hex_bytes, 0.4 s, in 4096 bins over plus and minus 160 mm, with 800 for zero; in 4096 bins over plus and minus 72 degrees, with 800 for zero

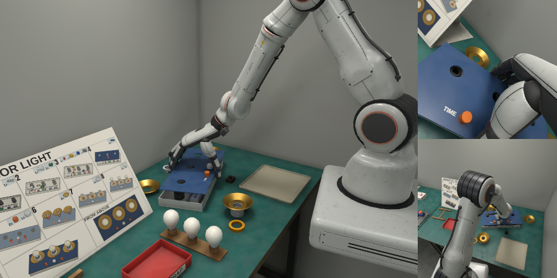R -57 536 1007, -3 100 0, -97 -3 23, 136, tips 22 -18 173, 30 155 173, 6 151 176, -17 153 171, -40 147 146. Base. Camera 594, 0 37 93, 100 1 0

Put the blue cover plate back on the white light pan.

8098658BF7EE80180002B800800800800800800800800800800800800800800800800800800
